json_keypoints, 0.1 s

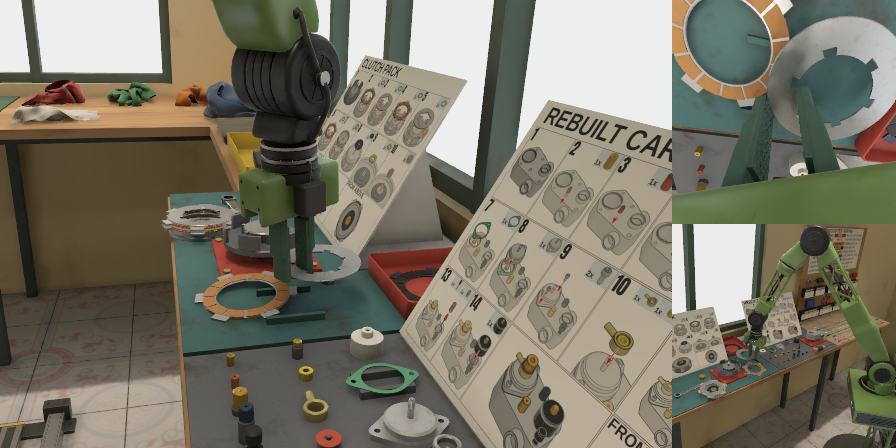R 716 -50 846, 6 -1 -100, 98 -20 6, 23. Base. Camera 185 -480 1154, 77 54 -33, 58 -81 4
{"arm": {"points": [708.8, -48.9, 965.7, 695.4, -45.5, 844.6, 737.4, -54.0, 847.3]}, "base": [0.0, 0.0, 0.000]}

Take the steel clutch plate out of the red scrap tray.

{"arm": {"points": [674.0, -12.5, 962.6, 672.8, -10.7, 842.2, 692.1, -15.7, 843.6]}, "base": [0.0, 0.1, 0.000]}
